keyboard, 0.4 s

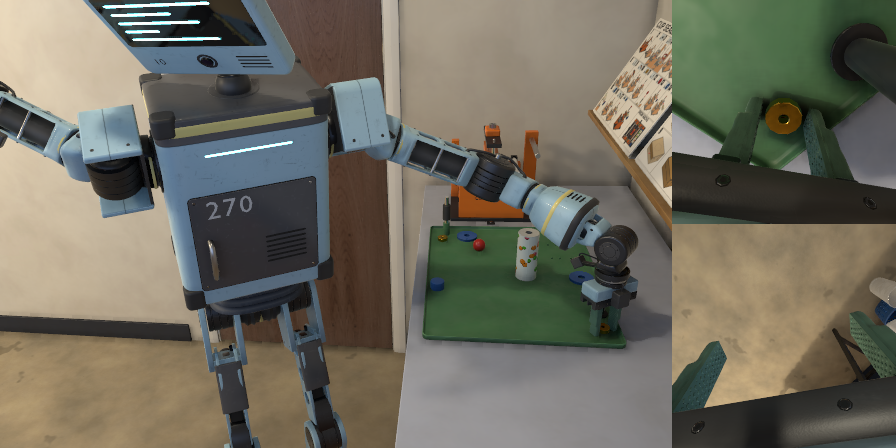R -656 393 932, 1 100 0, 56 -1 -83, 110. L 547 830 1130, 0 100 0, 94 0 34, 38. Base. Camera 1627, -3 43 90, 100 7 0

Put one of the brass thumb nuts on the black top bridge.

L> x21
